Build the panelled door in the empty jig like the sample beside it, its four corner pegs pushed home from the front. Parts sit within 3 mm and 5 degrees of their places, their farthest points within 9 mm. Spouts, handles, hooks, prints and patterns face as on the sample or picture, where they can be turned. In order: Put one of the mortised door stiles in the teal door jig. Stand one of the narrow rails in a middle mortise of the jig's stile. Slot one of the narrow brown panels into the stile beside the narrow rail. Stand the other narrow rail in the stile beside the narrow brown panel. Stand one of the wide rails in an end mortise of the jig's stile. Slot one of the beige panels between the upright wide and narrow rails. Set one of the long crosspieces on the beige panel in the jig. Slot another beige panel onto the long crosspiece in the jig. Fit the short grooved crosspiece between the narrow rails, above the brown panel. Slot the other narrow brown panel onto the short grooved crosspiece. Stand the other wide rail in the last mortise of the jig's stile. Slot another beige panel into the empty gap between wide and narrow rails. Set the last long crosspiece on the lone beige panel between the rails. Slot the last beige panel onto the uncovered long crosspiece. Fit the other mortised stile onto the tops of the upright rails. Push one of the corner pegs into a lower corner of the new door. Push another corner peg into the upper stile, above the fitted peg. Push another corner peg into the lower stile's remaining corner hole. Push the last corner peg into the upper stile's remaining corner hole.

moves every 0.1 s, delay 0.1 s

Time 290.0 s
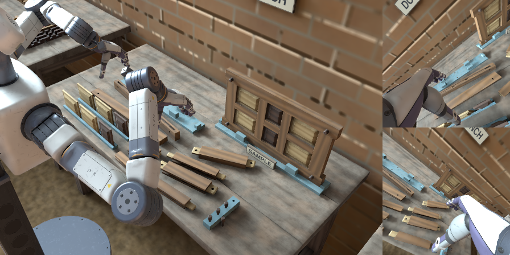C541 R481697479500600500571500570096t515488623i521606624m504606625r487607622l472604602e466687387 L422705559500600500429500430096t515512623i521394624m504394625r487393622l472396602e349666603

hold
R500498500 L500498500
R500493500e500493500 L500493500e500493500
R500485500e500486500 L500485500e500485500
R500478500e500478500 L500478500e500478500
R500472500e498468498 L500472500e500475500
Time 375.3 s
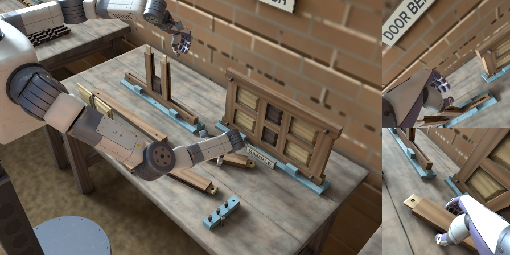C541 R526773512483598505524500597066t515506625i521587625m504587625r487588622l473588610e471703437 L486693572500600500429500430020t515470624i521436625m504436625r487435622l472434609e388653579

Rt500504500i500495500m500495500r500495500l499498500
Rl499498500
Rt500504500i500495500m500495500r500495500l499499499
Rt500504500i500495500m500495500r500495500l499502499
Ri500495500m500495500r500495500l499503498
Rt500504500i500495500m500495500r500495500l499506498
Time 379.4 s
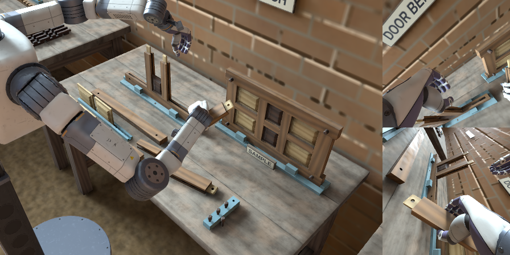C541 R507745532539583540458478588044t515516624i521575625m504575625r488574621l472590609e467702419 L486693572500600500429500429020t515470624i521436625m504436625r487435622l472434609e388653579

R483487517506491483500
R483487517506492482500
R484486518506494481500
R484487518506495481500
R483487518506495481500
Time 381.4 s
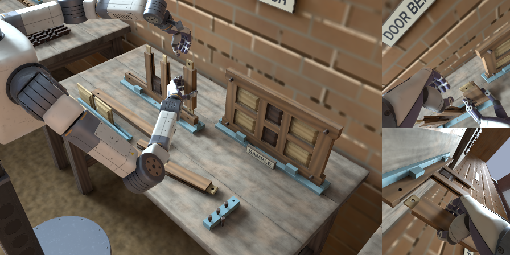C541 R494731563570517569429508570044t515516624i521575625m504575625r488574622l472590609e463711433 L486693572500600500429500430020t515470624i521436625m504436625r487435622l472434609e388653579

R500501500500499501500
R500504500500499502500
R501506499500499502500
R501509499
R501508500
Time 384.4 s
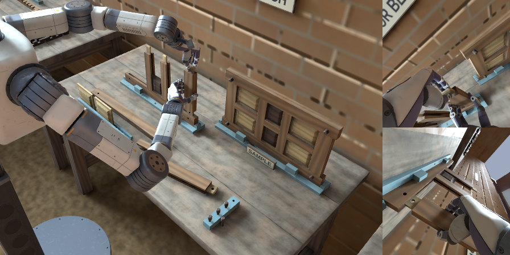C541 R494735563569518570428507569044t514516624i520575625m504575625r487574621l472590609e466709434 L495705563500600500429500430002t515460623i518444625m505444625r487449622l473447609e396656568

Li502519491m500510495
hold
hold
L500500501
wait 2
Rt501510499i500495499m500497499r500499500
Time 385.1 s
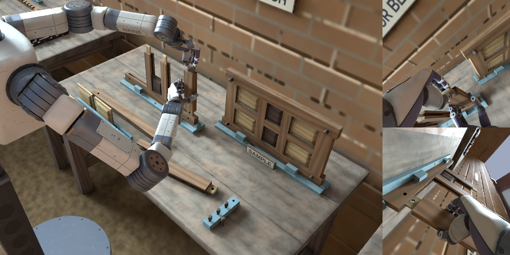C541 R494735563569518570428507569044t514516624i520575625m504575625r487574621l472590609e466709434 L495705563500600500429500430001t516461623i522445625m504444625r487449622l473448609e396656568

Rt501500500i500499500m500499500r500499500
R500500500t500498500i500502500m500502500r500502500l500502499
Rt500496500i500504500m500504500r500504500l500504498
Rt500492500i500510500m500510500r500512500l500508497
Rt500494500i500509500r500510500l499506498
Rm500505500l500501500 L500502500
Ri500501500l500496502 L501505500
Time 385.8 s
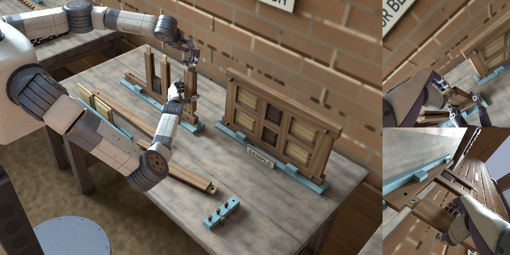C541 R494735563569518570428507569062t514508624i520585625m504585625r487586622l472595607e466709434 L495705564500600500429500429001t516461623i522445625m504444625r487449622l473448609e396656568

Rt501500500l500493502 L501510500499500501500
L501514500
L501518500
Rl500501500 L500520500
Rl500501500 L500522499499500501500
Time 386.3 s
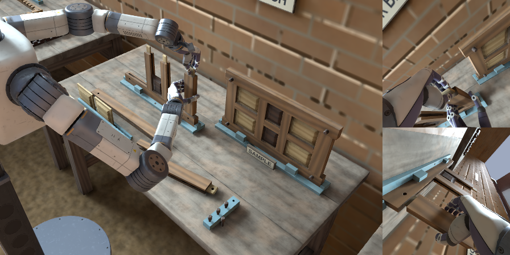C541 R494735563569518570428507569063t515508624i520585625m504586625r487586621l473585610e466709434 L495709564500600500429499429001t516461623i522445625m504444625r487449622l473448609e397658567

L500520499
Rl500502499 L499520500
R502502501 L500521501499500502500t503470485i498517492
Rl500501499
Rl499500500
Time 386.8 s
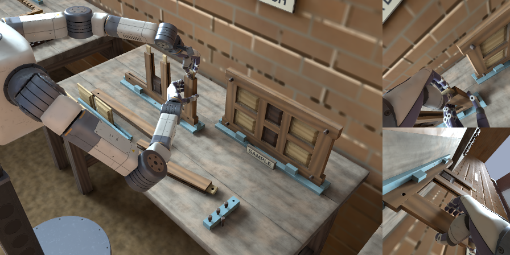C541 R493734563569518570428507569063t515508624i520585625m504586625r487586621l474584610e466709434 L495712563500600500429500430001t515461623i520445625m504444624r487449622l473448609e397660566

Rl499500500 L499516502
L499511502500500501500
Rl500501499 L500506502e498497503
Rl500502499 L500502502500500500500
Rl500503499 L500502501
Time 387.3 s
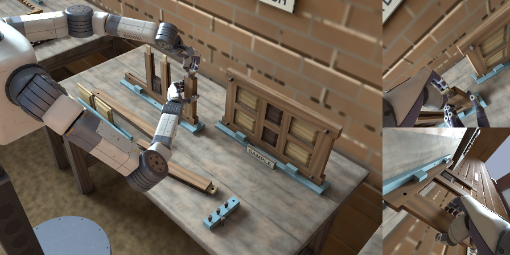C541 R494735563569518570428507569063t515508624i520585625m504586625r487586621l474581611e466709434 L496711563500600500429500430001t515461623i519444625m504444625r487449622l473448609e397660567

Rl499506499
hold
Rl499502499
Rl499502499
Rl500501499
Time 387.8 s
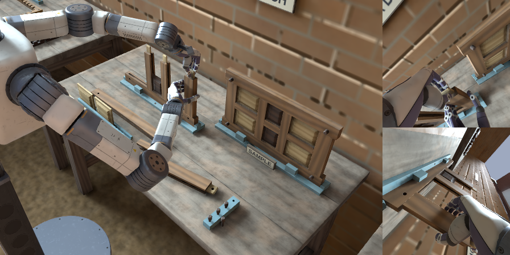C541 R494735563569518570428507569063t515508624i520585625m504586625r487586621l474583611e466709434 L496711563500600500429500430001t515461623i519444625m504444625r487449622l473448609e396659567

Rl500503499
hold
Rl499505499
hold
R500501501
Rl499504499
Rl499504499
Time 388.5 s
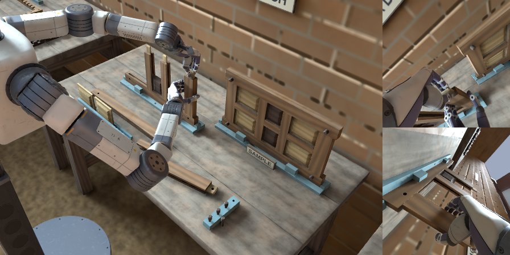C541 R494735563569518570428507569063t515508624i520585625m504586625r487586621l473586610e466709434 L496711563500600500429500430001t515461623i519444625m504444625r487449622l473448609e396659567

L499503500
L499503499
L499503498
hold
hold
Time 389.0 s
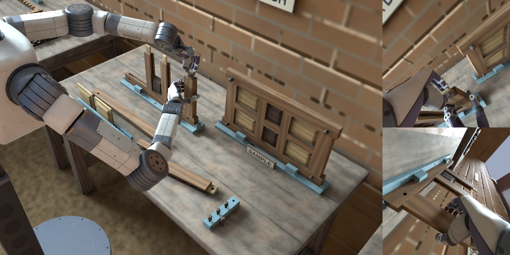C541 R494735563569518570428507569063t515508624i520585625m504586625r487586621l472590609e466709434 L495711563500600500429500430001t515460623i519444625m504444625r487449622l473448609e396659567

hold
R497500497 Lt502485494i501509497m500505498
R493499493 Lt500501500i500501500m500501500
R486497485500500501500 Lt500502500i499498500m500498500r500498500l500498500
R481494480500500502500t500506500i501494500m500494500r500494500l500495500 Lt500503500i499496500m500496500r500495500l500495500
R483495476498500505500t500512500i501488500m500488500r500488500l500489500e484508476 Lt500505500i500494500m500493500r500489500l500489500
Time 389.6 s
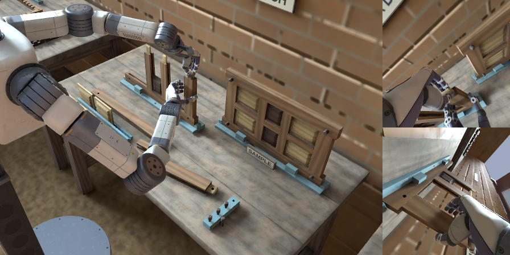C541 R491734561569519570428506569063t515508624i520585625m504586625r487586621l472590609e463711431 L495711563500600500429500430005t515463623i519443625m504443625r487449622l473447609e396659567

R489496477496500509500t500512500i500489500m500489500r500488500l500489500e492500478 Lt500507501i501493500r500492499l500492500
R496498478494500514500t500503500i500499500m500499500r500494500l500493500 L500501500t500505501i501493500m500497500r500492500l500493500
R501499480493501517500t500508499i500496500m500499500r500498500l500496500 L500500500i502495500l500496500
R506500481492501519500t500499500i500498500 L500496500
R507500481492501520500t500506499i500494499m500496499 L500490500i502499500
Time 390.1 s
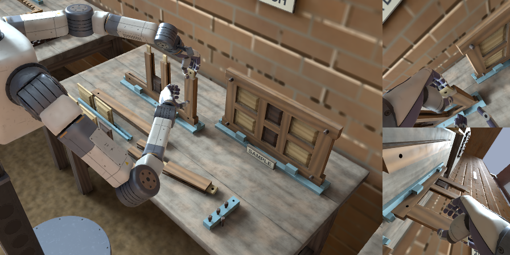C541 R486733549565535568428499569042t515519624i521575625m504576625r487574622l473577609e461710420 L495712563500600500429500430019t515470624i520435625m504437625r487437622l473436609e396659567

R506500481492501520500t500499500i500499500m500499500 L500479500i501502500
R505500481492502520500t500506500i500497500m500499500 L497471501t500507500i500495500m500493500r500493500l500492500
R504501483493503519500t500498500i500502500 L485472505496503498500t500509500i500493500m500491500r500491500l500491500
R502503484493504519500t500498500 L470480511492506497500
R499504487494505518500i500502500 L454489518487509495500
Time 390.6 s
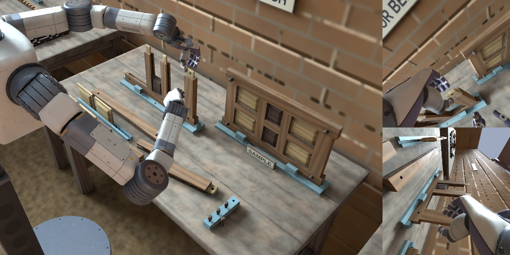C541 R489734540550563559433485572033t515524624i521571625m504573625r487574622l473576609e467700415 L493702563501600498428500431030t515475624i521430625m504431625r487430622l473428610e394655571

R496504488494506517500 L444495520485511494500e439510562
R494506489494508516500 L440499519484512494500
R493507489494509515500 L440502516486511495500
R491508490495511515500 L443507513489509497500
R489508492495512515500 L446513510492507498500
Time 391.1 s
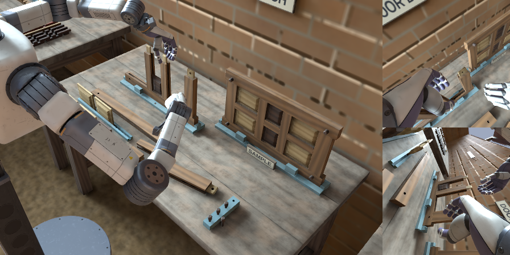C541 R486738533535581547447476581037t515521624i521573625m504573625r487574622l473576609e468697412 L468699570508597476417493445036t515479624i521427625m504428625r487427622l473426609e366660597

R486510493495512514500 L448519506
R485510494495513513500 L449524503
R483511495495514513500 L450528500502499501500
R482511495495515513500 L452532497505498502500e462509506
R480512496495516512500 L454536494507496503500e468510503
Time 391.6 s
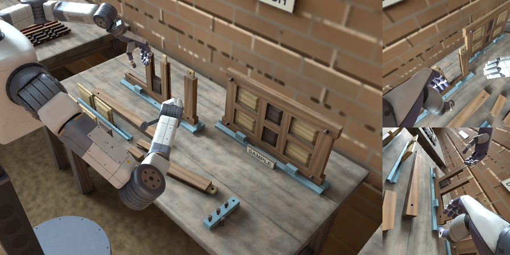C541 R479743529523591533472474592037t515521624i521573625m504573625r487574622l473576609e465700411 L443708573509595470414492450036t515479624i521427625m504428625r487427622l473426609e340668606

R480512497496517512500 L456539492509495504500e474511501
R479512498496518511500 L456541491510493504500
R478512498495518511500 L457541491511493505500
R477513498494518511500 L456543490511493505500
R477513498495518511500 L458542491511493505500
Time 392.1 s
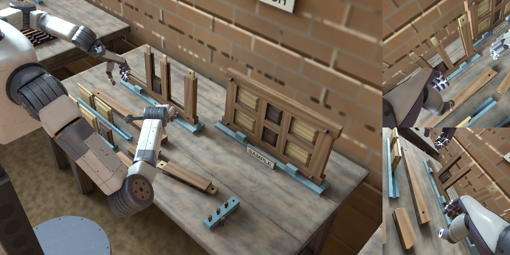C541 R469749527512597521504479598037t515521624i521573625m504573625r487574622l473576609e456711412 L421727569505599485419495441036t515479624i521427625m504428625r487427622l473426609e327674606

R478513498495517511500 L464541492510494504500e491522493
R477514498495517511500 L472537493508495503500e495519494
R478514498495517511500 L484528496
R479515498495517510500 L494518499502499501500
R482516498496515509500 L500509500
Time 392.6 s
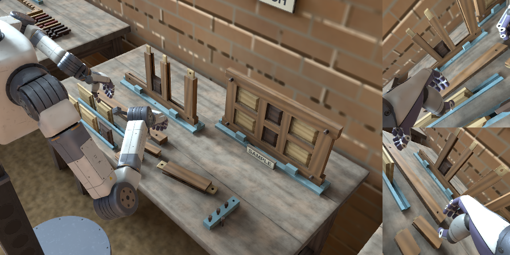C541 R457755525498599510535491593037t515521624i521573625m504573625r487574622l473576609e443722416 L405745566500600500425500434036t515479624i521427625m504428625r487427622l473426609e322684603

R485518499496512507500
R491517499498507504500
R496514499
R499508500
R500503500
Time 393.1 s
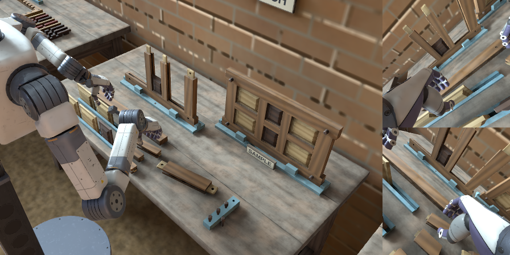C541 R451763524490599507551500586037t515521624i521573625m504573625r487574622l473576609e435727418 L405747566500600500425500433036t515479624i521427625m504428625r487427622l473426609e323685602

hold
hold
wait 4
L500503500
L500506500
L500512500
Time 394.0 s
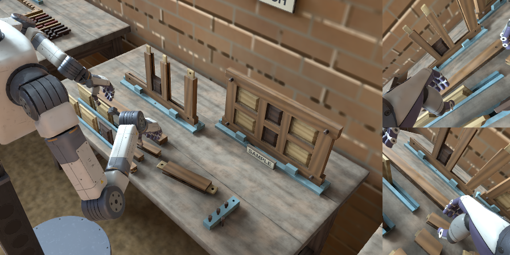C541 R451764524490599507551499586037t515521624i521573625m504573625r487574622l473576609e434727418 L405748566500600500425500434036t515479624i521427625m504428625r487427622l473426609e323686602

L500517500
L500522500
L500523499
L500522499e501508496
L500520499e501505498
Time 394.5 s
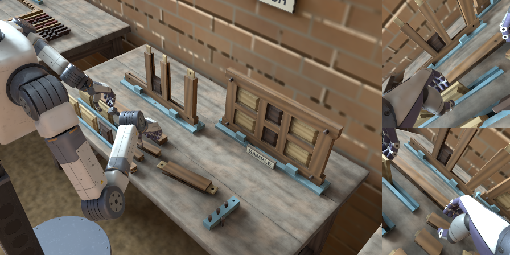C541 R451764524490599507551499586037t515521624i521573625m504573625r487574622l473576609e434727418 L405757566500600500425500434036t515479624i521427625m504428625r487427622l473426609e322690601

L500516500
R500500500 L500510500
L500505500
hold
hold
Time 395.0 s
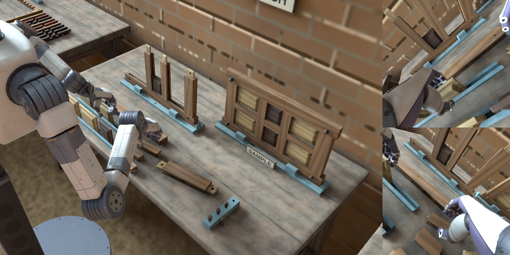C541 R451764524490599507551499586037t515521624i521573625m504573625r487574622l473576609e434727418 L405763566500600500425500434036t515479624i521427625m504428625r487427622l473426609e323692599

Lt500495500i500503500m500504500r500506500l500504500
hold
Lt500495500i500503500m500504500r500506500l500504500
Lt500496500i500503500m500504500r500506500l500505500
Lt500496500i500503500m500504500r500506500l500505500
Li500503500m500504500r500506500l500505500
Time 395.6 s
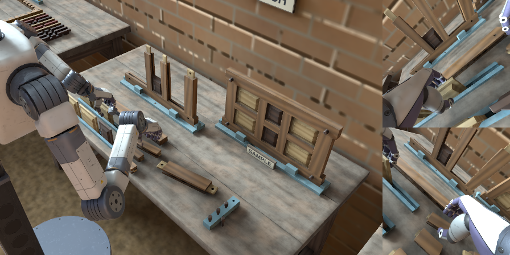C541 R451764524490599507551499586037t515521624i521573625m504573625r487574622l473576609e434727418 L405763566500600500425500434026t515473624i521431625m504433625r487435622l473431610e323692599

Lt500496500i500503500m500504500r500506500l500506500
Li500503500m500504500r500506500l500506500
Lt500496500i500503500m500504500r500506500l500506500
Lt500501500i500503500m500504500r500501499l500506500
Li500503501m500504501l500506500
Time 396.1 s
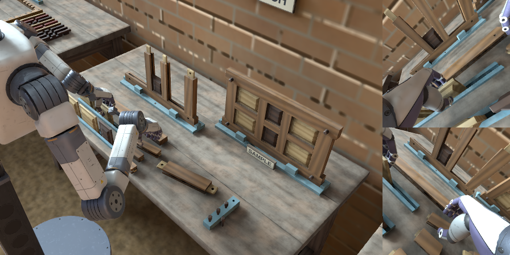C541 R451764524490599507551499586037t515521624i521573625m504573625r487574622l473576609e434727418 L405763566500600500425500434017t515470625i521436625m504439625r487443623l472440610e323692599

Li500503500m500505500l500505500
Lt501495499i499500500m500500499r501501500l500498500
Lt501486496i499503498m500501498
Lt502479494i499506498m500503498r500502499
Lt502480493i500508497m500506497r500504498
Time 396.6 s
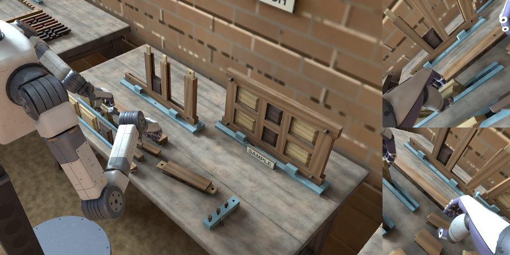C541 R451764524490599507551499586037t515521624i521573625m504573625r487574622l473576609e434727418 L405763566500600500425500434014t515469624i521439625m504441625r488442622l472443610e323692599

Lt502482494m501507497r500505498
hold
hold
Lt501482494
hold
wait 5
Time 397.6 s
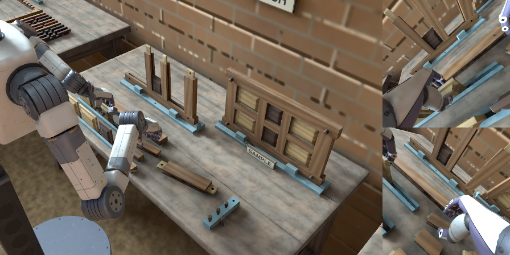C541 R451764524490599507551499586037t515521624i521573625m504573625r487574622l473576609e434727418 L405763566500600500425500434012t515467624i521440624m505441625r487442622l472442610e323692599

L500495500
L500488500
L501477500
L504469500
L515462501e513484507
L527460502e524483507
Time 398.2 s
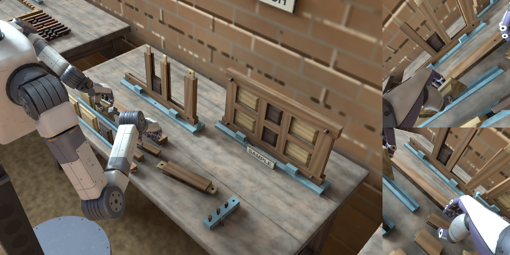C541 R451764524490599507551499586037t515521624i521573625m504573625r487574622l473576609e434727418 L405755566500600500425500434012t516467624i521439624m505441625r487444621l472442610e323689601

L539459502e534485504
L544460503e538485502
L547460503e541483500
L548459503e541481498
L547459503e541481495
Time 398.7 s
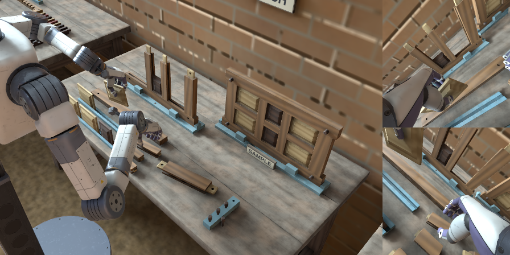C541 R451764524490599507551499586037t515521624i521573625m504573625r487574622l473576609e434727418 L423736567500600500425500434012t516467624i521439625m505442625r487444621l472442610e338681602

L547458503e540480493
L547459503e538479492
L548459503t499482494i500509497r501503499e539478489
L547459503e538477487
L547459503
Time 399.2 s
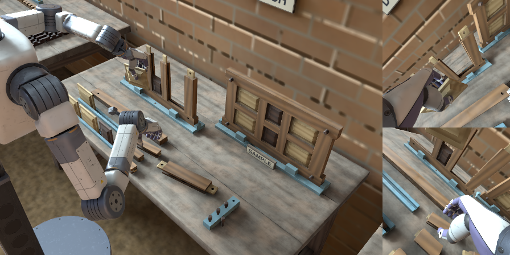C541 R451764524490599507551499586037t515521624i521573625m504573625r487574622l473576609e434727418 L446716569500600500425500434012t516467624i521439624m505442625r487444621l472442610e358671599

L547458503
L547460503
L546461503
L545464504
L540475507
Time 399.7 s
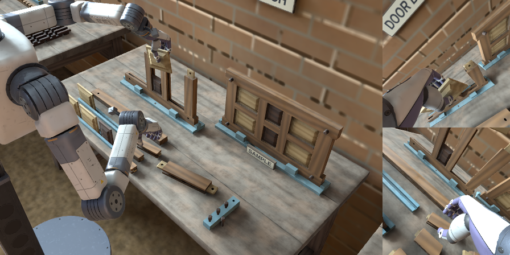C541 R451764524490599507551499586037t515521624i521573625m504573625r487574622l473576609e434727418 L469697571499600500425499434012t516467624i521439625m505441625r488444621l472442610e376661590

L533487509501499499500
L521499510
L512505508e506496494
L504505506e501500499
L501502502e500500500
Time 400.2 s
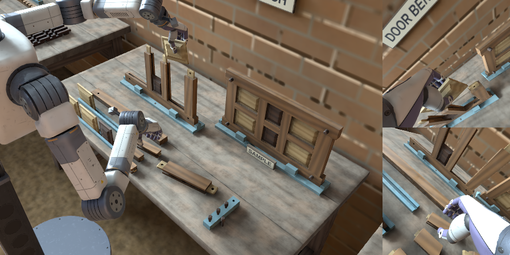C541 R451764524490599507551499586037t515521624i521573625m504573625r487574622l473576609e434727418 L483691575500600500426500433012t516467624i521439625m505442625r488444621l472442610e385656582

hold
hold
hold
hold
hold
Rt500493501i500509500m500503500
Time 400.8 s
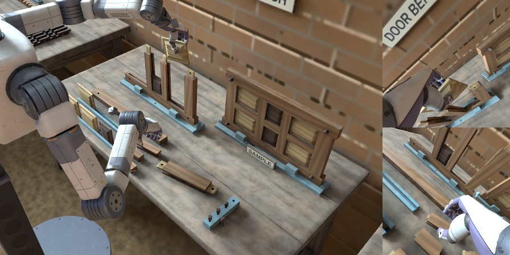C541 R451764524490599507551499586037t515521624i521573625m504573625r487574622l473576609e434727418 L483692575500600501426501433012t516467624i521439625m505441625r488444621l472442610e385656582

Rt499478501i500528497m500519500r500510500l499504500
Rt500457493i500545488m500538494r500527498l499515498
Rt500456486i500542485m500544488r500546489l496536487
Rt500468484m500535485r500542485l498537481
Rt498484488i500513491r501526487l498530478
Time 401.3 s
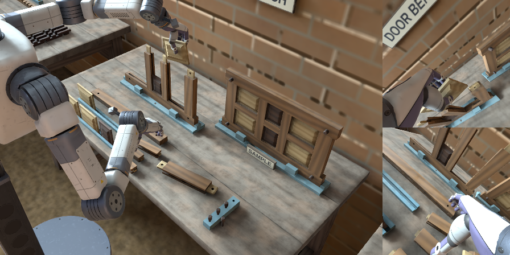C541 R451764524490599507551499586096t515475616i521621613m504616617r487612616l470603602e434727418 L483692575500600501426501433012t516467624i521439625m505442625r488444621l472442610e385656582

Rt500494494m500509493r501512492l500515485 Lt498483494
Rt501497496m500504497r500505496l500507492
R499499500t501502502i500496504m500496504r500496504l502498503
R498494502500501498500t500505505m500496504r500495504l501497504 L498501499498500500500
R495487504501502495500m500495505r500495504 L495502497495500498500
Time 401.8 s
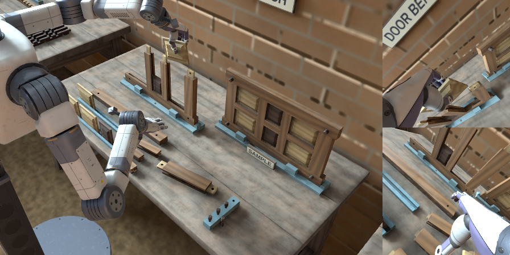C541 R451763524490599507551499586096t515466609i521627609m504627611r488627608l470623586e434727418 L483692575500600501426501433012t515467624i521439624m505441625r488444621l472442610e385656582

R489475509503504490500t500504503i500496503m500496503r500497502l501497503 L490505495490499495500
R484465512504506486500t500501499i500499500m500499500 L485508494486498493500
R481457515505507484500t500505502i500497502m500498500 L481509492483498492500
R481454516506508482500t500501501i500501500m501500500 L480510491481498491500
R482455514507508483500t500503502i500498501m500498501 L481511490481498491500
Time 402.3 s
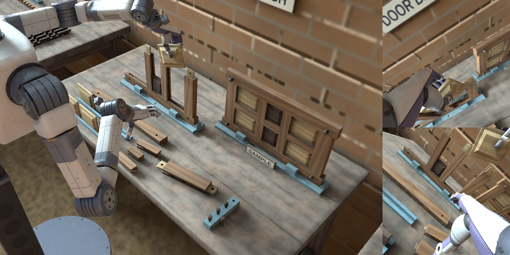C541 R445749530510599513557484581096t515472613i521622613m504623614r488623611l471619590e427731423 L478695571510598481427494432012t515467624i521439624m505441625r488444621l472442610e378662588

R484458512509507483500t500507504i500495503m500496502 L481512490481498491500e469527516
R487463509510506485500t500498499i500501500m500501500 L481511490481498491500e468526514
R488466507512505486500t500501501i500499501m500501500 L481511490480498491500
R490468504514504487500t500496498i500502499m500502500 L481511490480498491500
R491470503515504487500 L481513489481498491500
